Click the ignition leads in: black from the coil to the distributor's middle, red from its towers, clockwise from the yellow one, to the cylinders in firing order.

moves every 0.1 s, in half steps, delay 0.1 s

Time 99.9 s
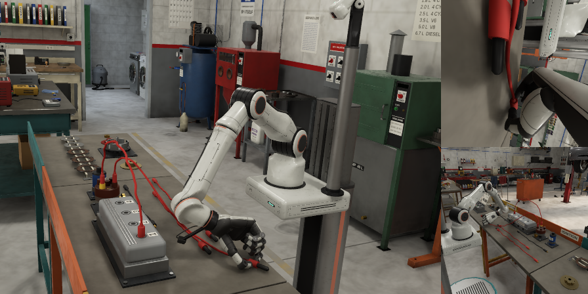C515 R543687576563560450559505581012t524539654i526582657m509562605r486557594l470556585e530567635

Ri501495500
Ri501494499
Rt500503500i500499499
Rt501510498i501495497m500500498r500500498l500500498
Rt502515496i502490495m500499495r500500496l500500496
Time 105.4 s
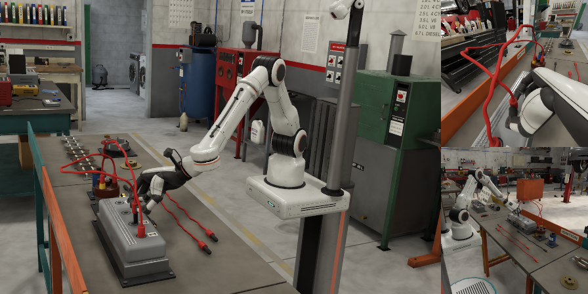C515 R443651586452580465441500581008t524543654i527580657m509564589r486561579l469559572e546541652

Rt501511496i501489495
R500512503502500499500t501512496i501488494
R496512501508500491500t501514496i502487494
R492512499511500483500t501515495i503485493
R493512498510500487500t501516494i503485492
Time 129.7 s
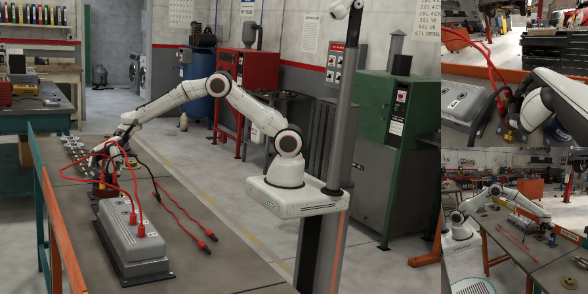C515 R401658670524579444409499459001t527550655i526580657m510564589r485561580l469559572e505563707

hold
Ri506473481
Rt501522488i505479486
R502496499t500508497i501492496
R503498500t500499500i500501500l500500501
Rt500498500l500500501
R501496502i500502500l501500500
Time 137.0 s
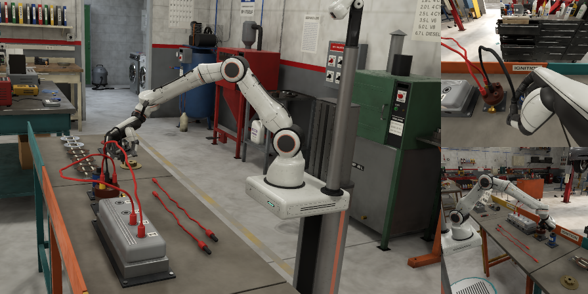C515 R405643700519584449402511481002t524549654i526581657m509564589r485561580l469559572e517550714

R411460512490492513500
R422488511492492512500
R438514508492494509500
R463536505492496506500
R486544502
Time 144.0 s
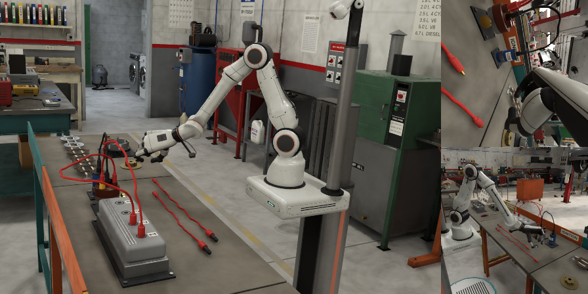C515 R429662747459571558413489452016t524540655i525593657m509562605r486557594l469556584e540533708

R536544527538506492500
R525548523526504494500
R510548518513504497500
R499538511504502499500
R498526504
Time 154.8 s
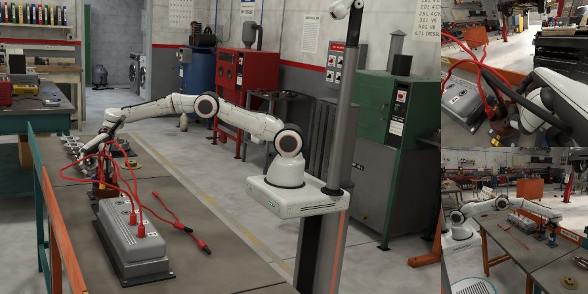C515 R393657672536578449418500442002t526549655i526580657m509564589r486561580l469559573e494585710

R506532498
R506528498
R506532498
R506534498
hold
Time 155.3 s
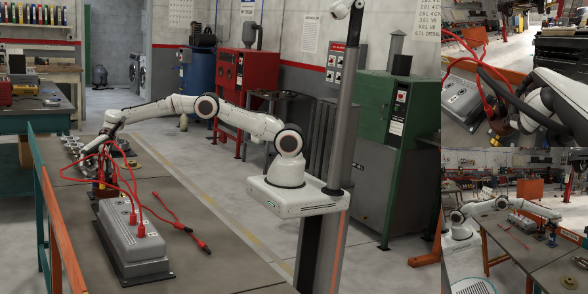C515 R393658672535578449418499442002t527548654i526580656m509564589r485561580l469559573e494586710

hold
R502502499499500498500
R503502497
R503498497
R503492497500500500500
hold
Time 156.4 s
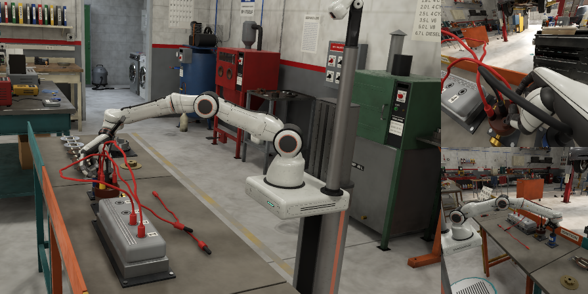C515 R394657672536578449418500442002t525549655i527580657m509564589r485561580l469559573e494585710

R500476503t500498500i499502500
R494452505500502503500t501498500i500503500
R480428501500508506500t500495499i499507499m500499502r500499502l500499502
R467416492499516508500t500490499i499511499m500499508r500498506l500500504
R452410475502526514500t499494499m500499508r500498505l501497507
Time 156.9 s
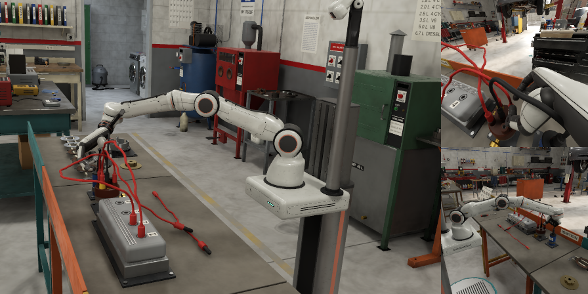C515 R390646672532579448416498445010t525543655i525586657m509563591r485560581l469559574e496580709

R445410466501534520500t499498500m500500509r500498509l501499504
R448408463502540527500m500500508l501498506
R457410468505544530500m500499506r500499507l501498504
R482416479508544528500t500501500m500499504r500500503l501498504
R507428486508542525500r500500502l501500502
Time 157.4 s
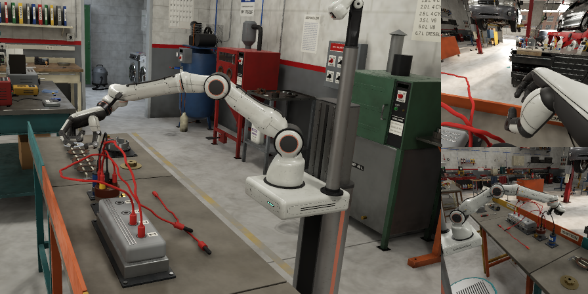C515 R374622663497582443405480476017t524539655i525593656m509562604r486557592l469555582e510555701

R529440491507540520500l501500502
R556454492507536515500
R577468492508534509500l500500501
R594482491507534505500
R609500486507532499500
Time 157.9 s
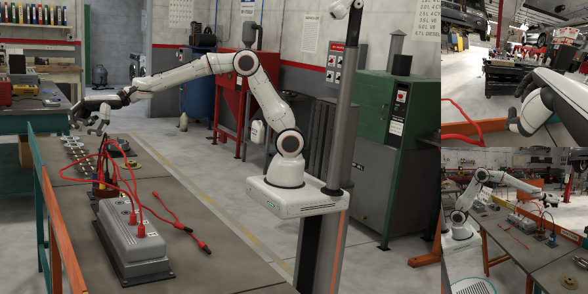C515 R385609662466582454406466509016t524540655i525593656m509561605r486557594l470555585e538533694

R618522484506530492500
R618538481504528486500
R615552478504528481500
R608564476506526474500
R612580471507528465500
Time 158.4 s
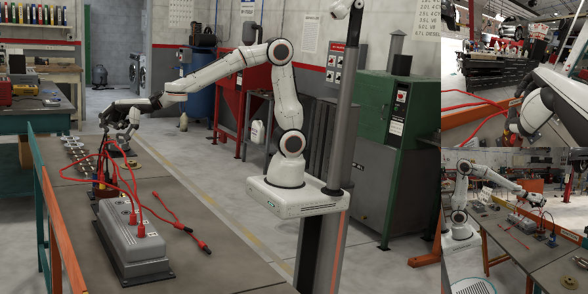C515 R412613658461586468410473534016t524540655i525593656m509561605r486557594l470555585e562525691

R605578466507526462500
R594572465508524459500
R591574462508524454500
R586576459509526448500
R579574457510524447500
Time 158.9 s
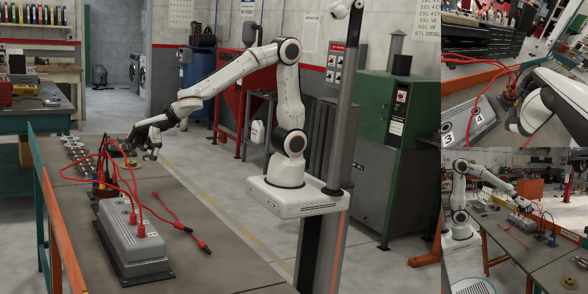C515 R440633650487597481418500557016t524540655i525593656m509561605r486557594l470555585e561526687

R570574456510524444500
R559574455510524444500
R552576450509524445500
R548578449507524447500
R544580450506524448500
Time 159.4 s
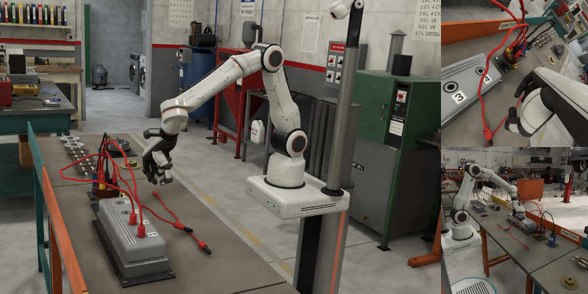C515 R459653638530595488442528576016t524540655i525593656m509561605r486557594l470555585e539536671

R539576456504520455500
R537570463502516465500
R535560476500510479500
R532548486499506490500
R525534492
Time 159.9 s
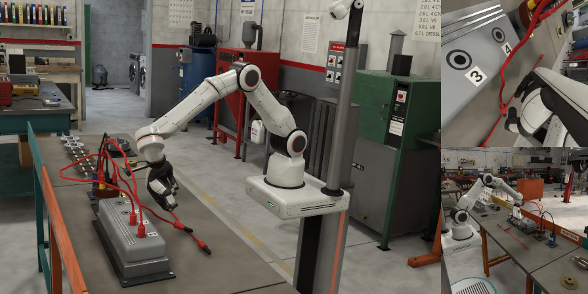C515 R471671628556582485465539585016t524540655i525593656m509561605r486557594l470555585e525550660

R516522497
R508510501
hold
hold
hold
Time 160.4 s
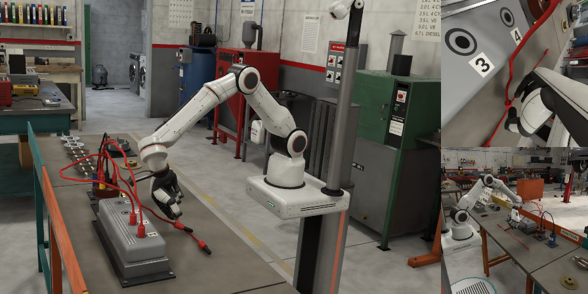C515 R473675627556581484465540585016t524540655i525593656m509561605r486557594l470555585e525550660

hold
hold
R501500504
R500500506
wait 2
R504504502t500499500i500501500
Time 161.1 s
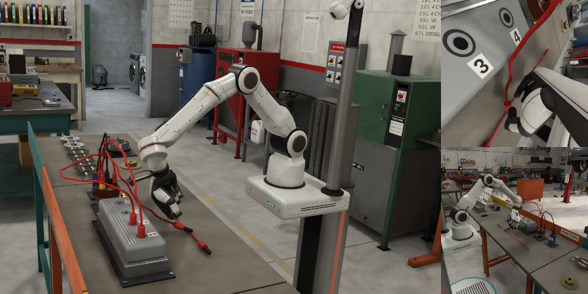C515 R473675627556581484465540585016t524540655i525593656m509561605r486557594l470555585e525550660

R507508502498500501500t499497500i499503500
R508510501498500504500
R510510499498502504500
R514518498
R519524497
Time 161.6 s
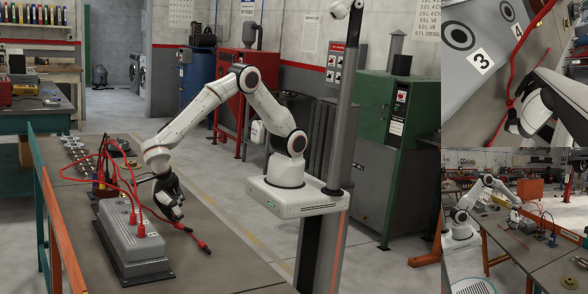C515 R475679627554582483465540585021t524537655i524596657m509561605r486557594l470555585e525550660

R516522497
R512516498
R508508501
hold
hold
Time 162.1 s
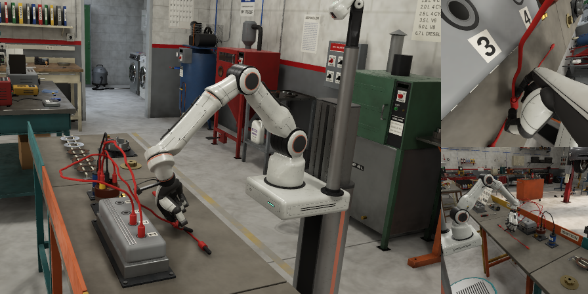C515 R478683626554582483465540585021t524537655i524596657m509561605r486557594l470555585e525550658

hold
Rt501505500i501497500
Rt501507500i501495500
hold
Rt500502500i500495500
Ri500495500
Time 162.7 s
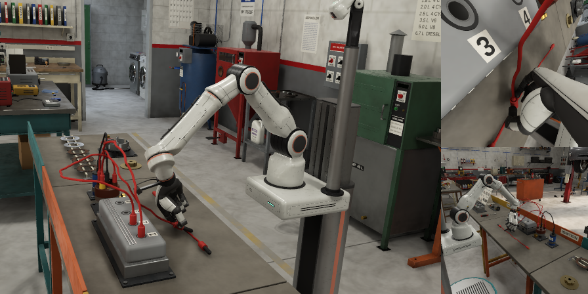C515 R478683626554582483465540585011t525544655i525591657m509561605r486557594l470555585e525550658

Rt499500500i500495500
Rt500502500i501495500
Rt500504500i501495500
Rt500504500i500495500
Rt500500499i500499499
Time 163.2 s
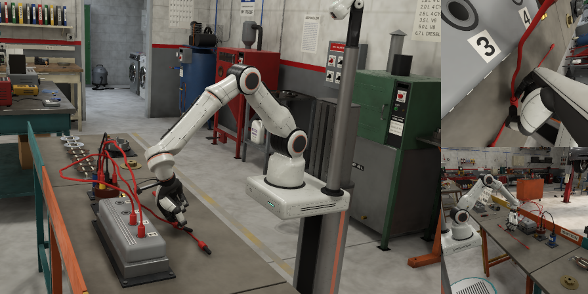C515 R478683626554582483465540585007t524545655i525585657m509561605r486557594l470555585e525550658

Rt501505497i501495497m500500498r500500498l501500498
Rt501511495i502490494m500500495r500500496l501501496
Rt502514494i503486493r500500496
Rm500500495r500500496l501501496
Rt501515494i502486493m500500495r500500496l501501496
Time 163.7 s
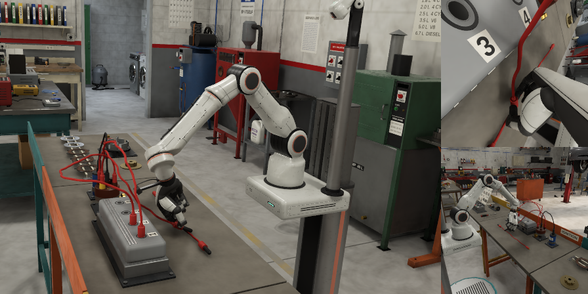C515 R478683626554582483465540585005t525546654i527583656m509561600r486557589l470556581e525550658

Rr500501496
Rm500500496r500501496l500501497
R500494503t502515494m500500496r500501496l500501497
R493476504
R488450505500500503500i503486493m500501496r500501496l500501497
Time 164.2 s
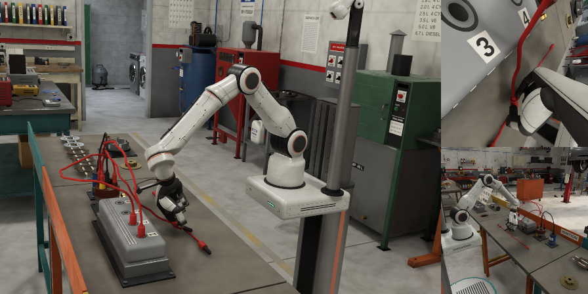C515 R477681626554582483465540585005t524546654i525583656m509562593r486558583l470558575e526550659

R488424508499500517500
R489408509497500534500
R486404502495502546500t502514494m500502498r499502498l500501499
R477410491496504554500
R455418475497506555500
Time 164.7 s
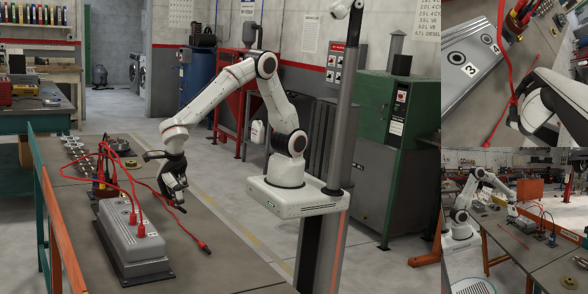C515 R471659626524595479455530584006t525547654i526583656m509564589r486560580l469560573e545534669

R434426462498508554500
R425428458496508554500
R425430458494508555500
R423440458492506556500
R418458456491506555500
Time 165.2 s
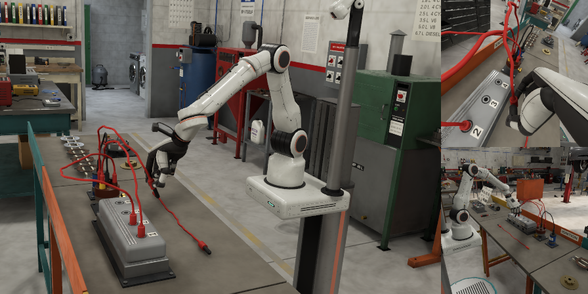C515 R448640614473593474450510586006t525546654i526583656m509564589r485560579l469560572e552531669

R421486459492504546500
R429510463495504538500
R457536477498502523500
R481552490499502511500
R496546501
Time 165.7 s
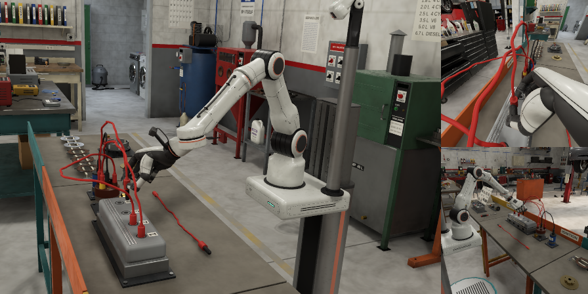C515 R432643605449581472451500587006t525546654i526583656m509564589r485560579l469560572e544538660

R501534504
R501516504
hold
hold
hold
R501502504
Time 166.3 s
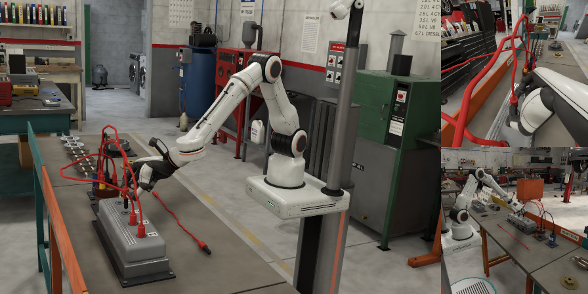C515 R432648605448581472452500587006t525546654i526583656m509564589r485560579l469560572e543539658

R502506506
R502512506
R503516503
R501516502
R501512502
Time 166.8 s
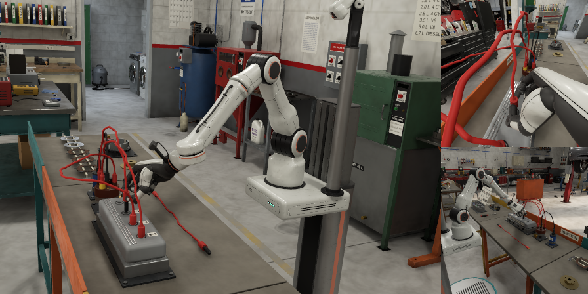C515 R432652606448581472452500587006t525546654i526583656m509564589r485560579l469560572e542540657

R501510502
R501510502
hold
R501500504
hold
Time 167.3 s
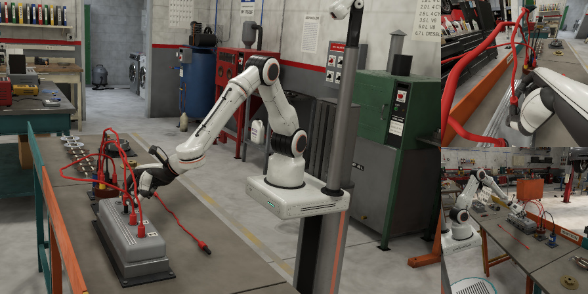C515 R432654606448581472452500587006t525546654i526583656m509564589r485560579l469560572e541541656

hold
R501504502
R501510502
R500514503
R501512504
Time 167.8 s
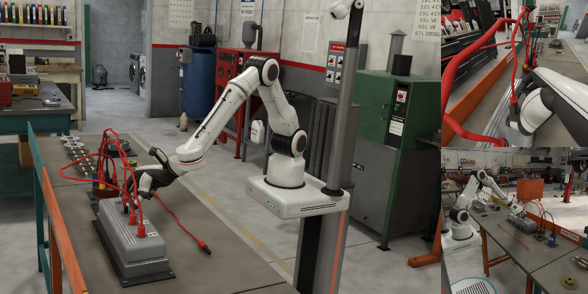C515 R432656606448581472452500588006t525546654i526583656m509564589r485560579l469560572e540542655

R503512503
hold
hold
hold
Rt501518492i502484492m500500501r500501500
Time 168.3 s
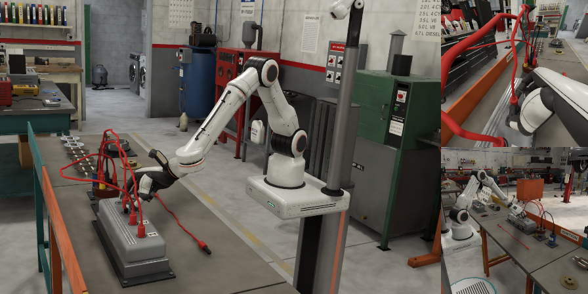C515 R432657606448581472452500588006t525546654i526583656m509564589r485560579l469560572e540542655

R500506503t503527487i504476486l501499500
R500512503t503528485i505474484
R503516503t504529485i506473484
R503522503t503529485
R501526502
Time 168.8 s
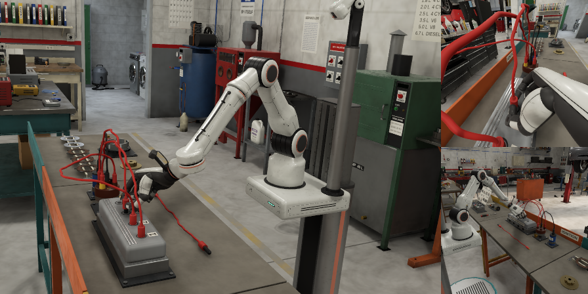C515 R432658606448580471452500588006t526546654i526583656m509564590r486561580l469559572e539543655

R501530502
R501534502
R500532500
R501528502
R501526502
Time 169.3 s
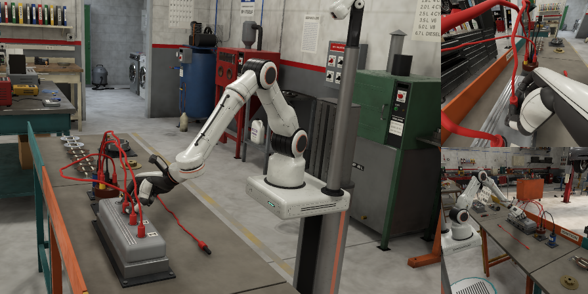C515 R432662606448581472452499588006t527546654i526583655m509564590r486561580l469559572e538545653

R501526502
R501532502
R501538502
R501542502
hold
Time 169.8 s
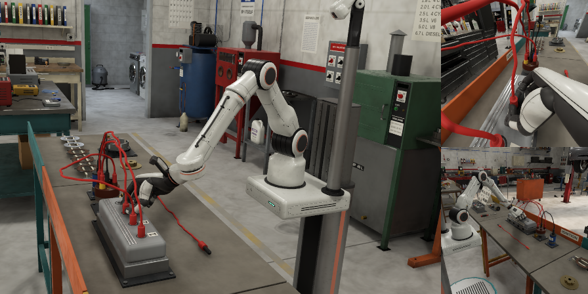C515 R432663606447580471451500587007t528546654i526583654m509564590r486561580l469559572e538545653

hold
R500504500
R501506502500500500500
R501502502
R501494502
R501494502
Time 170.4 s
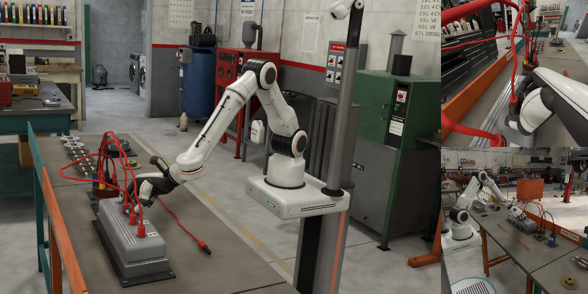C515 R432662606447580472451499587006t527546655i526583656m509564590r486561580l469559572e538544653

R501494502
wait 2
R501496502t501515493i503485493
R501498502500500500500t500499500i500499500
Ri500501500
R503496503t500498500i500502500
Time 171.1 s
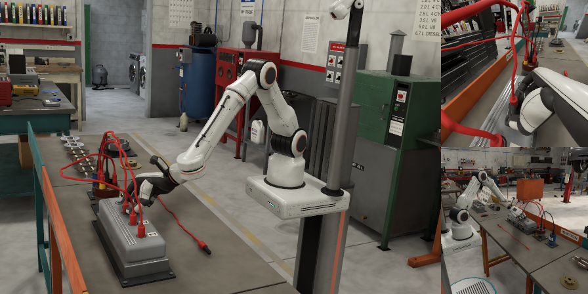C515 R432662606447580472452499588008t527545656i525584657m509564590r486561580l469559572e538544653

R507478505t500498499i500502499
R512454511502498499500t500498499i499502499
R515432527503492495500t499494499i499509499m500498506r500499502l501498503
R515426545508482488500t498496500i499508500m500499508r500497509l501496505
R513436568511470483500t498498500m499500508r500499507l501498507
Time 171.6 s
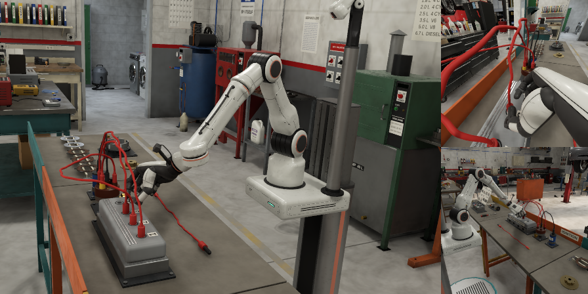C515 R435649611452583471446498584017t526539655i524592656m509563595r486559583l469557575e545536662

R511450585516462479500m499500508r500499504l500499504
R514466591517458480500m500499507r500500503l500500502
R514476591517456483500m500500503r500500503l500500502
R514488593518454484500i500499500m500500503r500500503l501500502
R511494593519454489500r500500503l501500502
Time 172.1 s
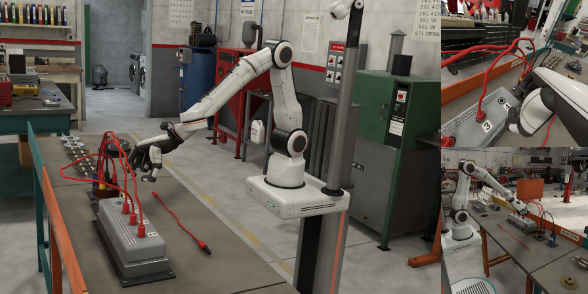C515 R440641634480594471417499555018t525540655i524594656m509563603r486558590l469556581e558527683

R507500591519458492500r500500503l501500502
R502506590519460494500m500500501r500499502l500500503
R502510582520462499500r500499502
R502512577520466502500
R503514571518470503500l501500501
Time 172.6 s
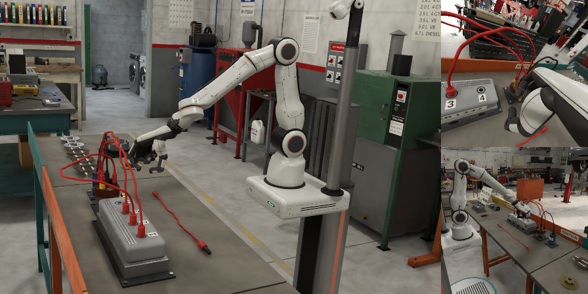C515 R441643658492598483402495520017t525540655i524593656m509562605r486557594l469556584e562525691

R503514566517474504500
R506514563518474506500
R509516566522474508500
R508514559521478509500
R505508537512486505500
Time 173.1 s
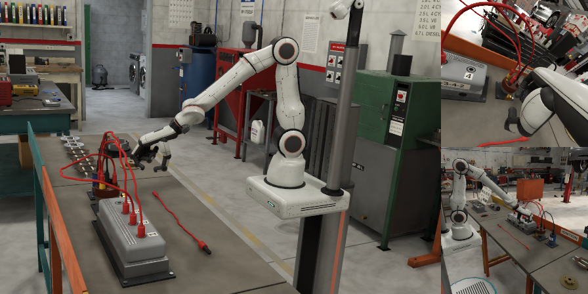C515 R441648675488599498401487494017t525540655i524593656m509562605r486557594l470556585e563525693

R504504520507492502500
R503502513506496500500
R505502512504496502500
R505502512504494502500
R504504515505494503500
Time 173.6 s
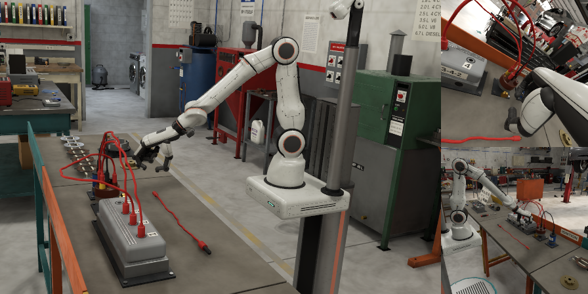C515 R442649680485599502402486488017t525540655i524593656m509562605r486557594l470556585e563525694

R503504516507496502500
R503504513507496502500
R502504512505496503500
R505510522512494505500
R508516535521490509500e500502500
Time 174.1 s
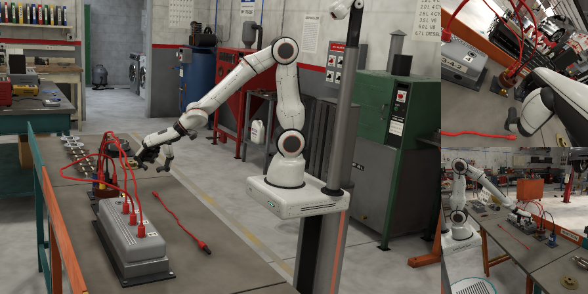C515 R442651685483598508403484481017t525540655i524593656m509562605r486557594l470556585e564526694

R510520539527488511500e486490502
R504530554539486515500
R507550567549484514500
R507548570556486513500
R504540557556490510500
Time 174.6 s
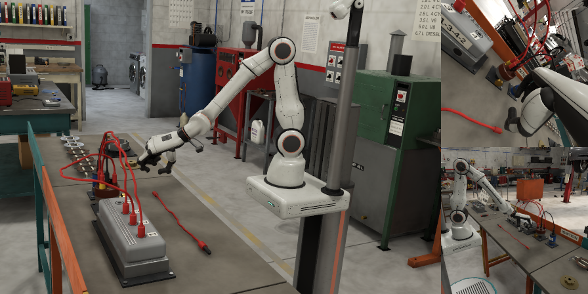C515 R443658697470589534408483465017t525540655i524593656m509562605r486557594l470556585e558525694

R501536544552494506500
R503536537552496503500
R506536532550496500500
R509538529547498497500
R505544522534500497500
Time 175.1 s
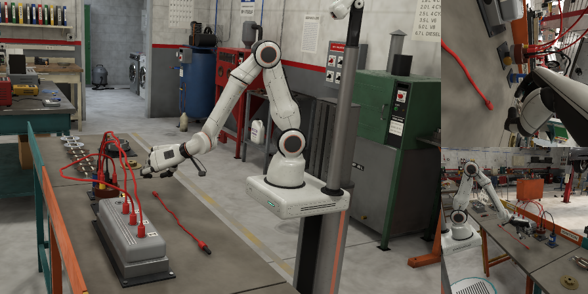C515 R444666710467564569410500457017t525540655i524593656m509562605r486557594l470556585e543531690

R503550516521500498500
R499542511510498499500
R498532507
R500516503
R501506502
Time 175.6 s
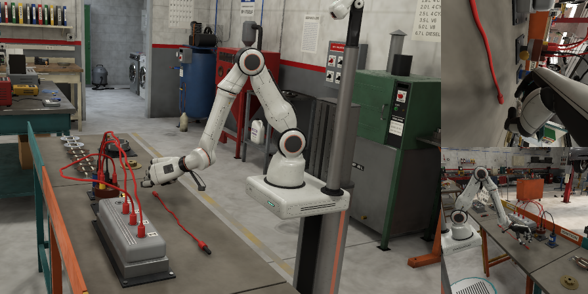C515 R443676713467557575410505456017t525540655i524593656m509562605r486557594l470556585e531537688

R501498502500500500500
hold
Rt500499500i500501500
R500506500
R498512501
R496518501
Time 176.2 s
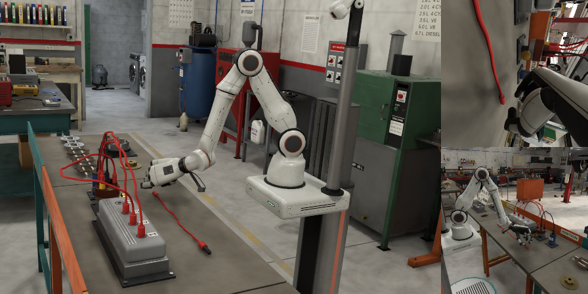C515 R443677713467557575410506456018t525539655i524594656m509562605r486557594l470556585e529538688

R494520502500498500500
R497526505
R498530507
R498528507
R498522504
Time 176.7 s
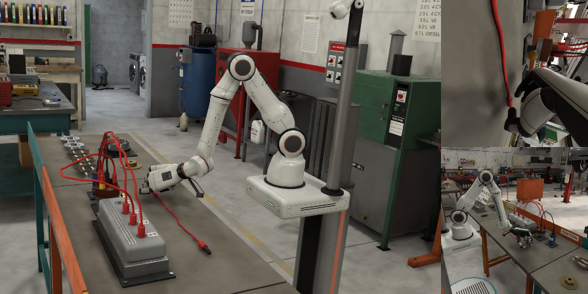C515 R442685715467557575411506456018t525539655i524594656m509562605r486557594l470556585e522543688

R501512502
R503504500
hold
hold
R501500502t500505500i500496500
Rt500506500
